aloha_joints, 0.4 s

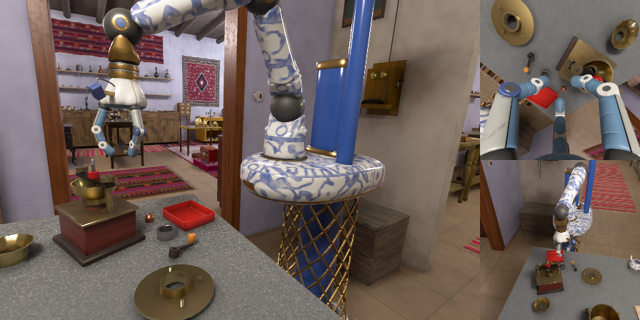R joints -31 34 -39 92 27 61 53, 562 39 1032, 5 4 -100, 37 -93 -2, 40, tips 0 -28 147, 24 14 147, -24 14 147. Torso joints 573. Base. Camera 641 644 1140, -52 -83 -22, -85 53 4
[-0.535, 0.587, -0.676, 1.603, 0.464, 1.057, 0.918, 0.28, 0.000, -0.028, 0.147, 0.024, 0.014, 0.147, -0.024, 0.014, 0.147, 0.573, 0.000, 0.000, 0.000]

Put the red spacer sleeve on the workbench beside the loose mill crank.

[-0.334, 0.839, -0.706, 1.240, 0.546, 1.259, 1.110, 0.29, 0.000, -0.028, 0.147, 0.024, 0.014, 0.146, -0.024, 0.014, 0.146, 0.573, 0.000, 0.000, 0.000]
